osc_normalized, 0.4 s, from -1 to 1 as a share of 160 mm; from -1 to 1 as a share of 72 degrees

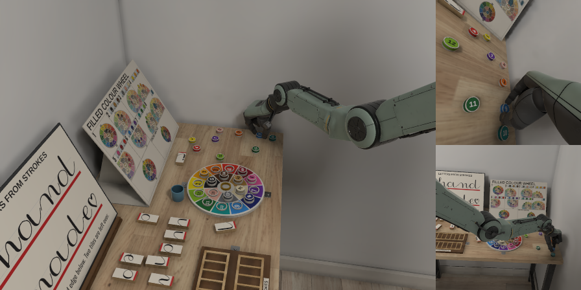R 512 -612 24, -16 -25 -95, 84 -54 0, 11, tips 19 35 149, 21 77 151, 8 53 90, -14 49 80. Base. Camera 475 568 815, 13 -80 -59, -99 -17 2

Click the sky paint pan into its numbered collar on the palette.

[0.008, 0.103, 0.313, -0.001, -0.001, 0.033, 1.00, 0.011, 0.076, -0.014, 0.008, -0.070, -0.015, 0.000, -0.001, -0.037, 0.000, 0.001, -0.036, 0.000, 0.000, 0.000]
